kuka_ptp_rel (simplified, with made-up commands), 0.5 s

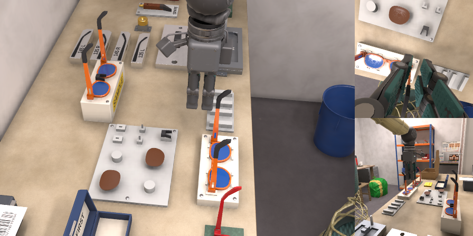R joints 128 11 58 101 -54 -64 64, 660 124 146, 1 0 -100, 13 -99 0, 17. Torso joints 514. Camera 566 748 684, 16 -71 -69, -97 -24 2

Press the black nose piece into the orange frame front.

PTP_REL {A1 -1.55, A2 -2.38, A3 -4.68, A4 -4.03, A5 -9.98, A6 8.40, A7 1.53}
GRIP(22.4)
